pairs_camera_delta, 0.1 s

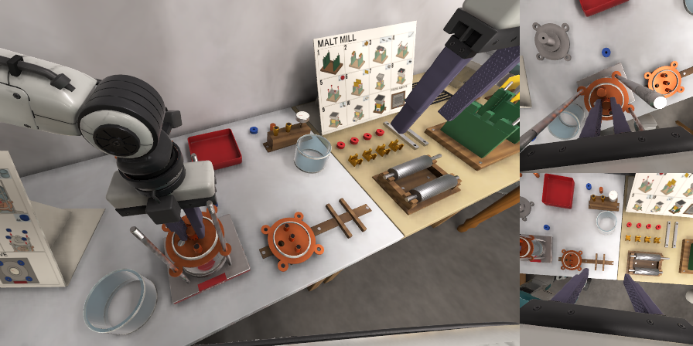R 255 -86 332, -5 52 85, 94 -25 21, 83. L -128 110 410, 0 63 78, 99 -12 10, 20. Base. Head -4 51. Camera 522, 0 -63 -78

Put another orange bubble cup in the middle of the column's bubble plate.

R: rotation rx=-0.1 ry=+0.0 rz=+0.0 | L: position x=+0 y=+5 z=+6 rotation rx=+0.1 ry=+0.0 rz=+0.0 grip=-6 | base forward=+0 left=+0 turn_left=+0.0
